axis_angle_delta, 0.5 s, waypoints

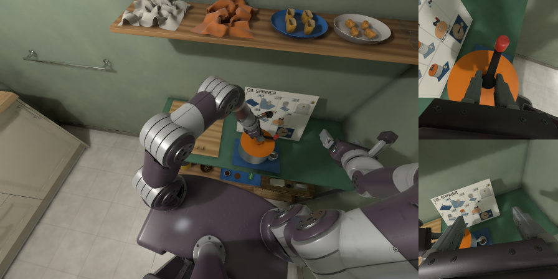R 403 -325 449, 87 -5 -50, -7 -100 -2, 94. L 474 -103 233, 16 -56 -81, -96 -28 0, 27. Base. Camera 4 19 925, 46 16 -87, 32 -95 0

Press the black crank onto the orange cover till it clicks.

right position: 0.0 0.0 0.0; rotation: -1.00 -0.09 0.00 0.1
left position: 0.0 0.1 -1.3; rotation: -0.25 -0.21 0.95 0.1; gripper: 0.0
base: 0.0 0.0 0.0
